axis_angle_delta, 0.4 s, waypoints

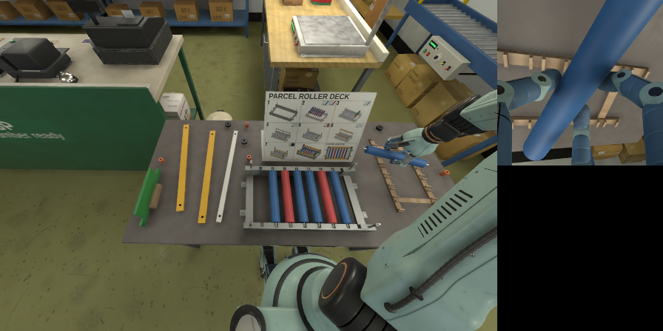R 407 -349 108, 19 -6 -98, 93 -32 20, 36, tips 0 -28 147, 21 14 146, -21 14 146. Base. Head 1 60. Camera 40 211 645, 50 1 -87, 2 -100 0

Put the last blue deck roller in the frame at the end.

position: -2.1 5.8 3.2; rotation: 0.01 0.01 -1.00 25.4; gripper: 2.2; thumb: 0.0 0.5 -0.2; index: -0.3 -0.3 -0.1; middle: 0.3 -0.3 -0.1
base: 0.0 0.0 0.0
head: -0.2 0.0
